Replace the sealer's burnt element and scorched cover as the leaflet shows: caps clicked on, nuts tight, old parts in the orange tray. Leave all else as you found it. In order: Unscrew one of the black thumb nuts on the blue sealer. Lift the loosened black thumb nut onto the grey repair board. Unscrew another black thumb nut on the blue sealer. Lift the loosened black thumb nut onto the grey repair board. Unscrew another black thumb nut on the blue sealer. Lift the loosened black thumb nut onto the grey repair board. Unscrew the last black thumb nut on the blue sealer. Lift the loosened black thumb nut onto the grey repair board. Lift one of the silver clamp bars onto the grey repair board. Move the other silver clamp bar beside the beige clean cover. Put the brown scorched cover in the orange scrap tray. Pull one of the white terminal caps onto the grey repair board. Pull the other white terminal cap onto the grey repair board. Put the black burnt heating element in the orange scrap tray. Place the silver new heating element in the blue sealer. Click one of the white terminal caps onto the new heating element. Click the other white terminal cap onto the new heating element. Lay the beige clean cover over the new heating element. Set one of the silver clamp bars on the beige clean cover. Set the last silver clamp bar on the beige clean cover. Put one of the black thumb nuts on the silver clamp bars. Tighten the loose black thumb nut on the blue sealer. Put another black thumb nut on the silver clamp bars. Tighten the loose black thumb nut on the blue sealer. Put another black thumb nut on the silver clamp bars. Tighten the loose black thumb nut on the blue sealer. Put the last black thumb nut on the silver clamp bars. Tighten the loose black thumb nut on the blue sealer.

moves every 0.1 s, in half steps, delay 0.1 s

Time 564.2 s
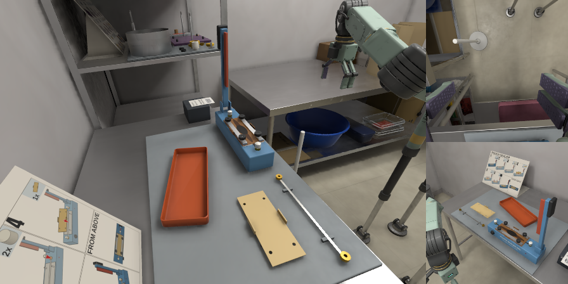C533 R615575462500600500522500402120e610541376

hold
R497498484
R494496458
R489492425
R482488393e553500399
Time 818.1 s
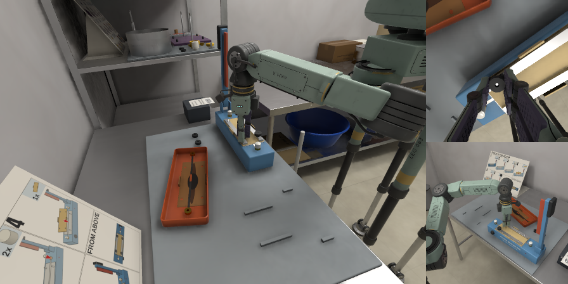C533 R517594403500600500542500591022e585551346

R501496502500606500500e498502501
R501496502500606500500e502492501
R501496502500606500500
R501496502500606500500e500500500
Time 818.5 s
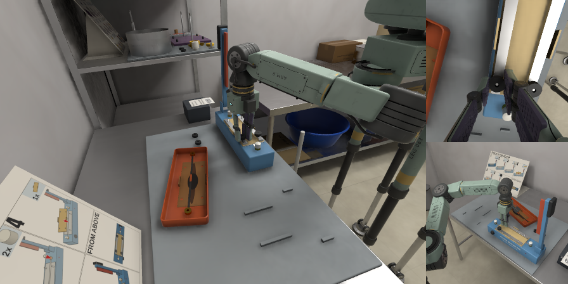C533 R517594403500600500593500536022e585550346

R501496502500606500500e502496499
R501496502500606500500e500498500
R501496502500606500500e502492501
R502496501500606500500
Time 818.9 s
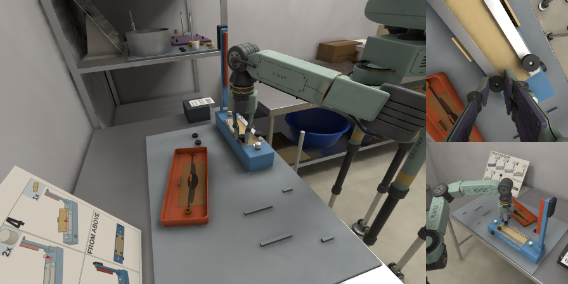C533 R517594403500600500591500460022e585551346

R502496501500604500500e500500500
R502496501500608500500e502496499
R502496501500604500500
R502496501500606500500e501496502
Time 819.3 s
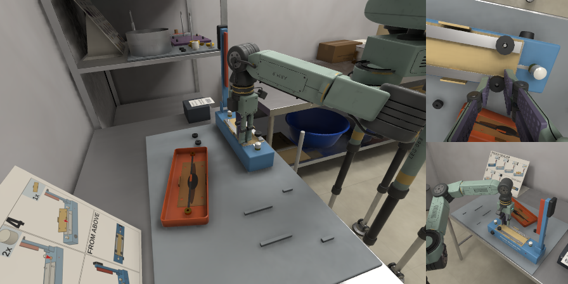C533 R517594403500600500537500407022e585550346

R502496501500606500500e501494502
R502494501500598500500
R502494501500564500500
R502494501500522500500
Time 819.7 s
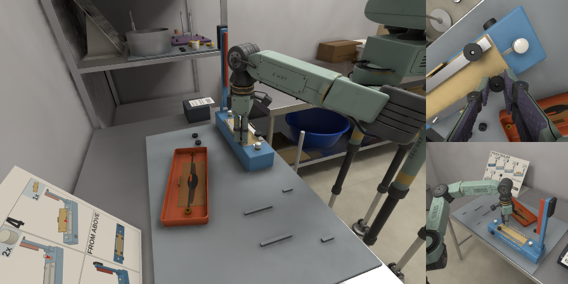C533 R517594403500600500462500408022e584552345

hold
hold
R502494501500456500512
R502494501500414500500
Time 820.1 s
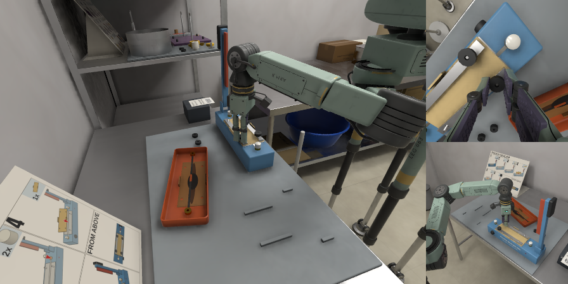C533 R517594403500600500453500412022e584553345

R502496501500396500500
R500500500500394500500e515458508
R499502498500394500500
R500498500502394499500
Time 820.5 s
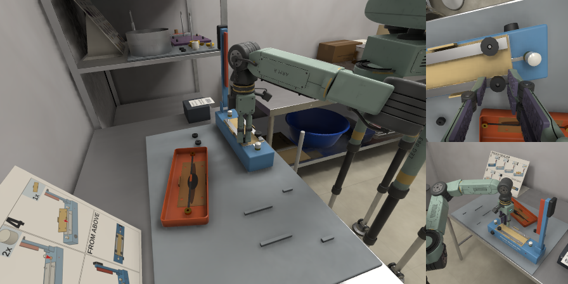C533 R517593403500600500520500402034e586546346

R500500500502394499500e504492501
R499500498500394500500
R500500500500394500500e500500500
R500498500500394500500e500502500
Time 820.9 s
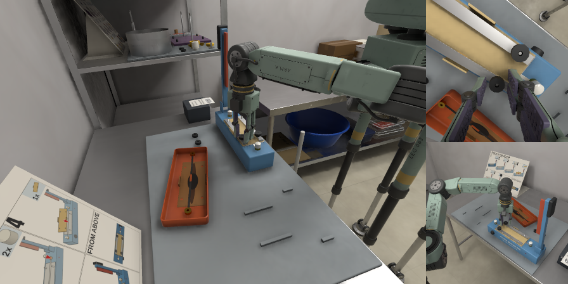C533 R517594403500600500583500444034e588541348

R500500500500396500500e502498499
R499500498500396500500e500500500
R500500500500396500500e500500500
R500500500500396500500e498508499
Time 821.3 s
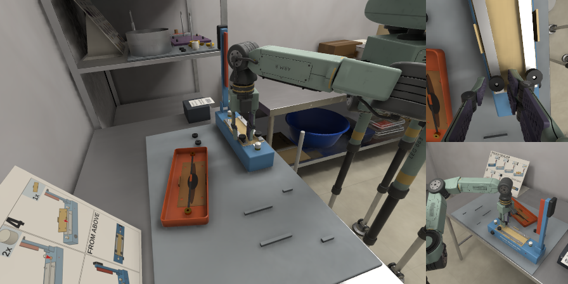C533 R517593403500600500598500519034e588541348

R500498500500396500500
R500500500500394500500e499502498
R500500500500394500500e500498500
R500502500500394500500e497512497
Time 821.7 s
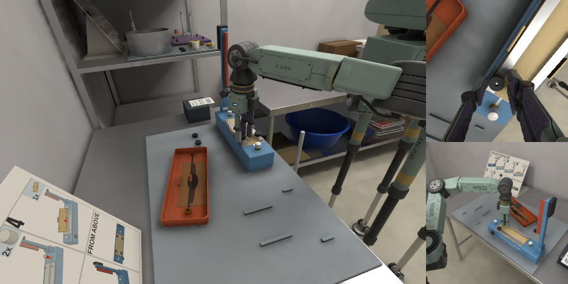C533 R517593403500600500558500582034e588541348

R500500500500396500500
R500498500500394500500e499504498
R500498500500396500500e499502498
R500500500500394500500e504496499
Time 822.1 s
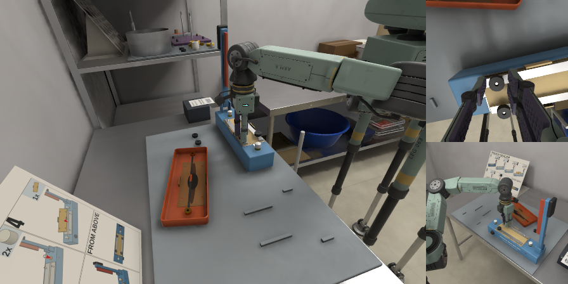C533 R517593403500600500484500599034e588541348

R500500500500396500500e500500500
R500500500500398500500e500500500
R500500500500394500500e498506499
R500500500500400500466
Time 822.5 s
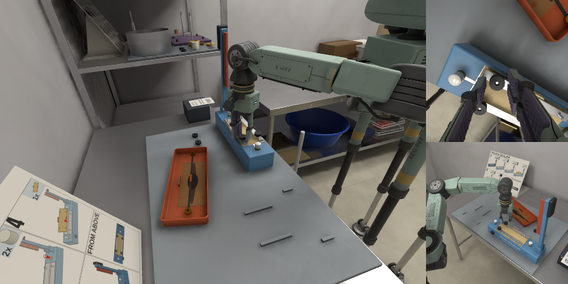C533 R517593403500600500420500560034e588541347

R500500500500436500500
R500500500500482500500
R500500500500536500500
R500500500500582500500
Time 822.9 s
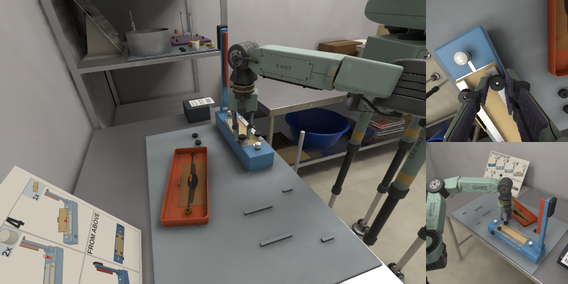C533 R517593403500600500401500517024e589540348

R500500500500604500500e485544490
R500500500500604500500
R500500500500606500500
R501498502500606500500
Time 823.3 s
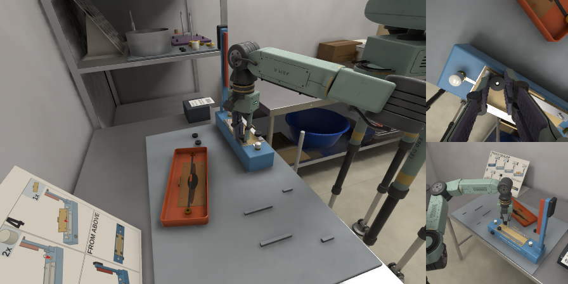C533 R517593403500600500433500574023e586547346

R501498502500606500500e498506499
R501498502500604500500
R501498502500606500500e503486503
R501498502500604500500
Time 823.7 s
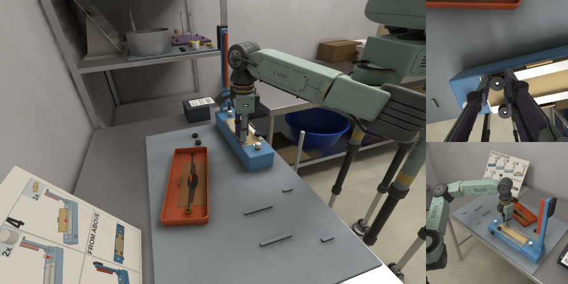C533 R517593403500600500505500600023e585551346

R501498502500606500500e498502501
R501498502500606500500e501494502
R501498502500608500500
R501498502500606500500e501492502
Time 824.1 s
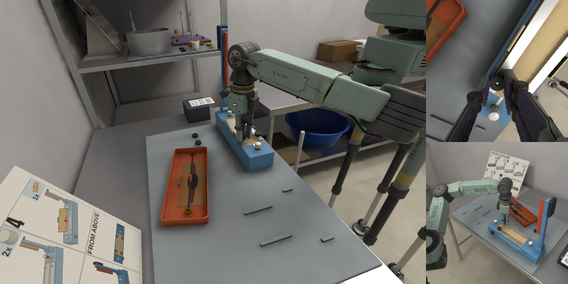C533 R517593403500600500573500568023e585550346

R501498504500606500500e501492502
R503498503500604500500e498502501
R502498501500606500500e501496502
R502498501500606500500
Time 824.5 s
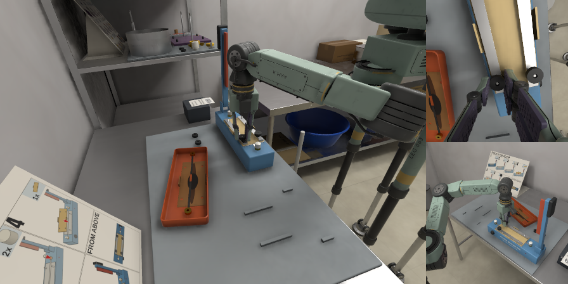C533 R517593403500600500600500497023e585550346

R502496501500606500500e498500501
R502496501500606500500e501494502
R502496501500604500500e502498499
R502496501500606500500e502494501
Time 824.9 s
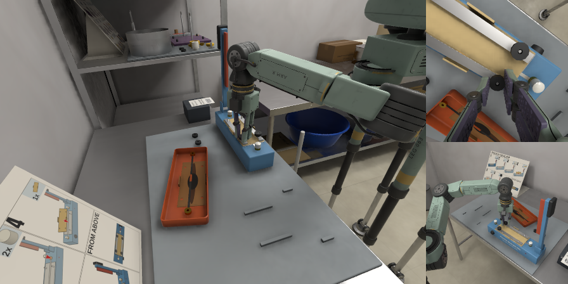C533 R517593403500600500569500428023e585550346

R502496499500610500500
R500496500500606500500e491518498
R500496500500608500500e498500501
R498496501500604500500e501494502
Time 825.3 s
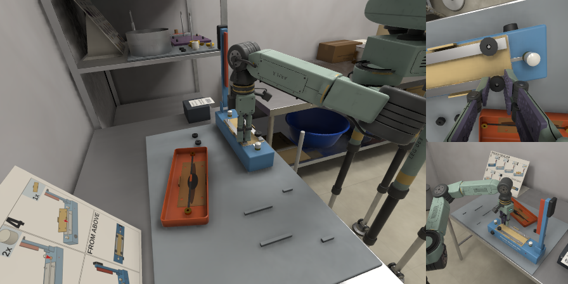C533 R517593403501600500491500400023e584551346

R499496502501568502500
R502496499500528500500
hold
hold
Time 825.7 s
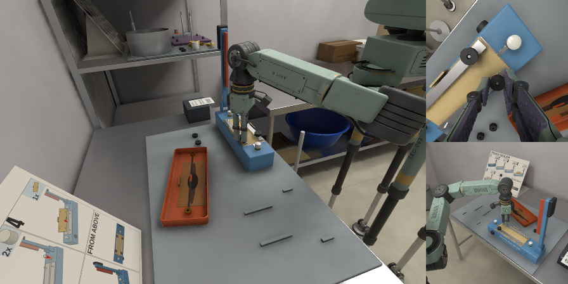C533 R517593403500600500454500411023e584552346

R502496499500502500514
hold
hold
hold
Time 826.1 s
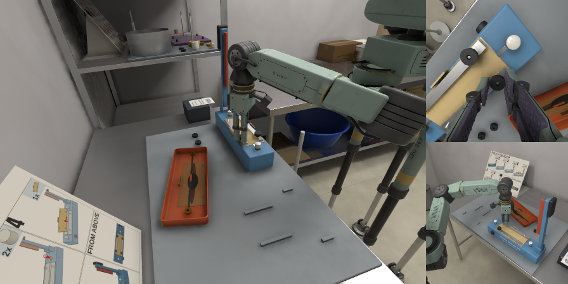C533 R517593403500600500453500412027e584552346

R498500501
hold
R500500500
hold
